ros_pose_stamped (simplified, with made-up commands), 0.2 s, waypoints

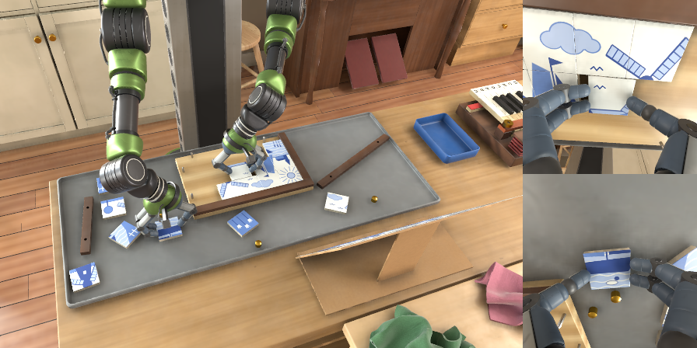R 584 -289 774, 0 -1 -100, -1 -100 1, 50, tips 0 -34 131, 12 33 132, -12 33 132. L 468 -61 792, 1 0 -100, -1 -100 0, 45, tips 0 30 129, 12 -32 131, -12 -32 131. Base. Camera 1275 -333 1704, -63 26 -73, 35 94 4
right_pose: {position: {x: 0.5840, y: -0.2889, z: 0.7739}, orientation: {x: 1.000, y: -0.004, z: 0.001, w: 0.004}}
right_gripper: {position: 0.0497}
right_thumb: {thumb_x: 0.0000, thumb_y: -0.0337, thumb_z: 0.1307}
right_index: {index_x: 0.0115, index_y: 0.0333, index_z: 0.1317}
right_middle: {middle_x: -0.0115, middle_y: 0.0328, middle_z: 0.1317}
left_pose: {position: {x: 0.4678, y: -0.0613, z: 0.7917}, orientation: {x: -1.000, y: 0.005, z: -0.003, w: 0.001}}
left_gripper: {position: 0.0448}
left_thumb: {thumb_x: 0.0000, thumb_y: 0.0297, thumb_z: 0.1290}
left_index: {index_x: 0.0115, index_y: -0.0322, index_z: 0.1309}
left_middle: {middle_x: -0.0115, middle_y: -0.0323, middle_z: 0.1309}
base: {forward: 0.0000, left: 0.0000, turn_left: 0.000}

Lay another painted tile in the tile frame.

right_pose: {position: {x: 0.5833, y: -0.2890, z: 0.7718}, orientation: {x: 1.000, y: -0.009, z: 0.000, w: -0.001}}
right_gripper: {position: 0.0300}
right_thumb: {thumb_x: 0.0000, thumb_y: -0.0287, thumb_z: 0.1297}
right_index: {index_x: 0.0115, index_y: 0.0324, index_z: 0.1312}
right_middle: {middle_x: -0.0115, middle_y: 0.0324, middle_z: 0.1305}
left_pose: {position: {x: 0.4677, y: -0.0637, z: 0.7948}, orientation: {x: -0.999, y: 0.003, z: -0.004, w: 0.046}}
left_gripper: {position: 0.0481}
left_thumb: {thumb_x: 0.0000, thumb_y: 0.0318, thumb_z: 0.1290}
left_index: {index_x: 0.0115, index_y: -0.0342, index_z: 0.1339}
left_middle: {middle_x: -0.0115, middle_y: -0.0342, middle_z: 0.1339}
base: {forward: 0.0001, left: -0.0002, turn_left: -0.001}
